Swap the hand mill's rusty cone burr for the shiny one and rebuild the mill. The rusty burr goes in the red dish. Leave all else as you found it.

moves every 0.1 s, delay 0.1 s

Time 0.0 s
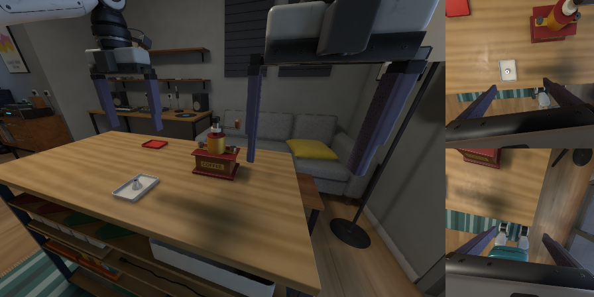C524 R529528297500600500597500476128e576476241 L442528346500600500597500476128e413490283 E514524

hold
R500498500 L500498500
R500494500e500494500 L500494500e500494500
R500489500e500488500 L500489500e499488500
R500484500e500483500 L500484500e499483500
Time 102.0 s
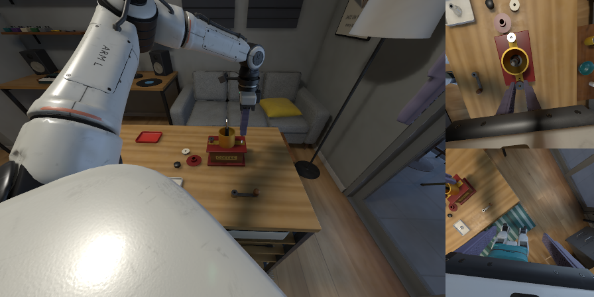C542 R563521274500600500569500427128e572470201 L521585375500600500506500600023e458499337 E547542

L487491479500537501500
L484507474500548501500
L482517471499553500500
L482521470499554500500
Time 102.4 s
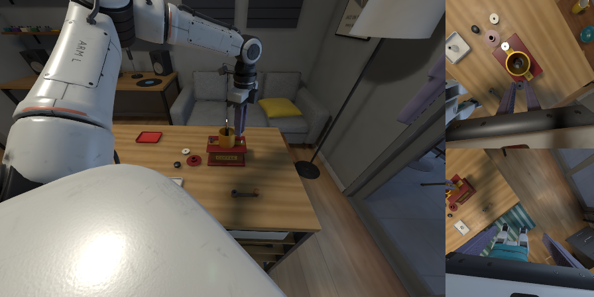C542 R563521274500600500569500427128e572470201 L514587364500600501567500574023e447500337 E547542

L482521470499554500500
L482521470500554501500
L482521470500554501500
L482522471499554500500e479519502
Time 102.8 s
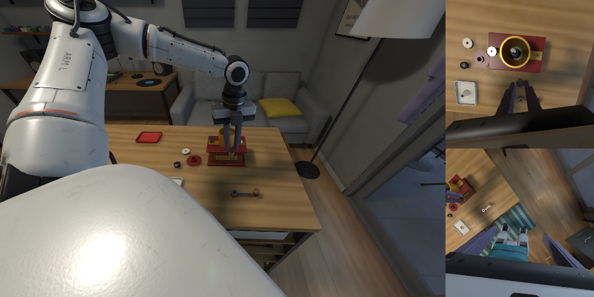C542 R563521274500600500569500427128e572470201 L506596351500600501600500501007e436506337 E547542

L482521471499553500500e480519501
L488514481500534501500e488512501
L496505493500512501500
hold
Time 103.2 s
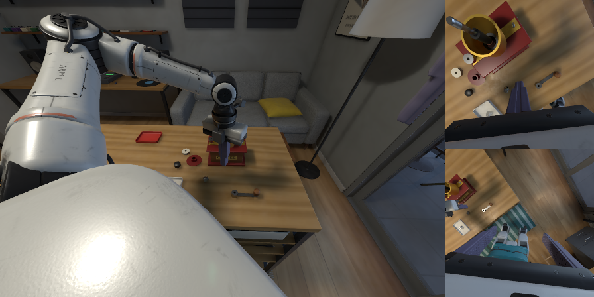C542 R563521274500600500569500427128e572470201 L502602343500600501587500451000e430512338 E547542

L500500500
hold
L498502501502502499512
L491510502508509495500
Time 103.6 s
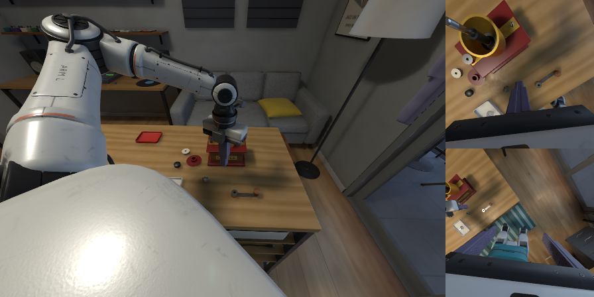C542 R563521274500600500569500427128e572470201 L501602343500600502587501450000e430512338 E547542

L485516503513515491534
L486515502513515489500
L490513501510513490500
L493512501508512491500
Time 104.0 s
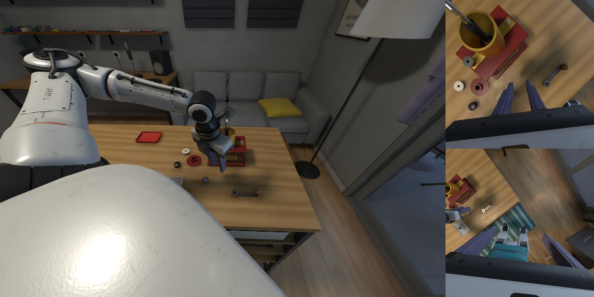C542 R563521274500600500569500428128e572470201 L496609344517597517574499433034e410531332 E547542

L493512501508511492500e466577467
L492511500508511492500e470568458
L490511500509511491510e472551449
L489513500509512489500e471542437
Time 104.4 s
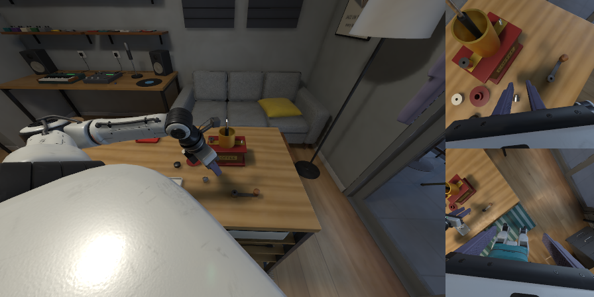C542 R563521274500600500569500427128e572470201 L493614344534591525561499421034e396560313 E547542

L487514500509514487500e475539424
L489510501507511490500e486527440
L495504501504505496500
L500501500
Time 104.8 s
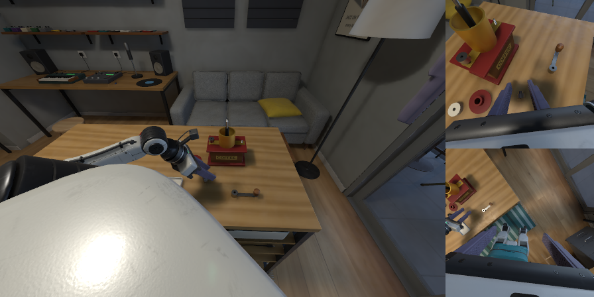C542 R563521274500600500569500427128e572470201 L488617344549583527549500413044e390572290 E547542

hold
hold
hold
hold
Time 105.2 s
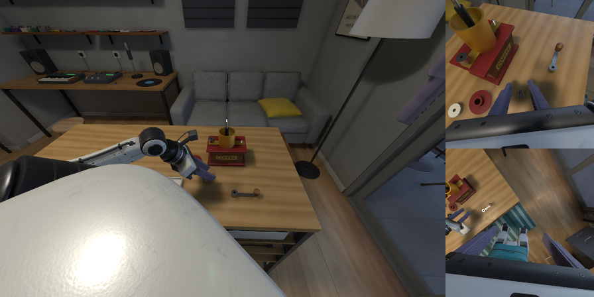C542 R563521274500600500569500427128e572470201 L488618344549583527549500413044e390572290 E547542

L496504498
L492509496500499500500e500509483
L490511495e502515476
L491510495e502512478
